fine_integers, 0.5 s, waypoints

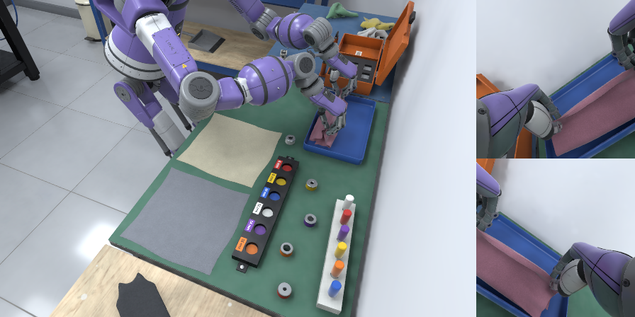R 605 -95 66, 6 0 -100, 100 1 6, 0, tips 15 43 123, 20 56 125, 4 56 124, -12 52 122. L 603 94 64, 6 0 -100, -100 0 -6, 2, tips 16 -41 122, 21 -57 125, 4 -57 124, -12 -53 122. Base. Camera 649 -899 731, -27 63 -73, 92 39 0
60463,-9483,6646,21838,21950,694,0,1537,4267,12267,2036,5604,12488,394,5604,12423,-1232,5227,12198,60253,9403,6390,-21869,21888,-630,154,1586,-4084,12238,2102,-5736,12494,408,-5739,12441,-1250,-5325,12180,0,0,0

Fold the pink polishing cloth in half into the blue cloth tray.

61310,-9465,5953,21963,21941,618,0,1567,4789,12088,2045,5106,12315,407,5485,12382,-1233,5267,12200,61119,9425,5686,-21931,21940,-580,0,1628,-4583,12070,2077,-5299,12320,419,-5542,12356,-1248,-5391,12174,-17,8,0
